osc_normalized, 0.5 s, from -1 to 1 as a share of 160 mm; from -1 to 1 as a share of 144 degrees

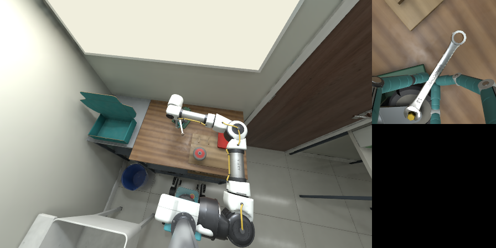R 557 164 96, 2 -5 -100, -40 92 -6, 9, tips 0 -15 199, 6 6 197, -5 6 198. Camera 108 13 968, 47 11 -87, 23 -97 0

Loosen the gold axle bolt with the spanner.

[0.047, -0.080, -0.001, 0.001, 0.001, 0.080, 1.00, 0.000, 0.000, 0.000, 0.000, 0.000, 0.000, 0.000, 0.000, 0.000]
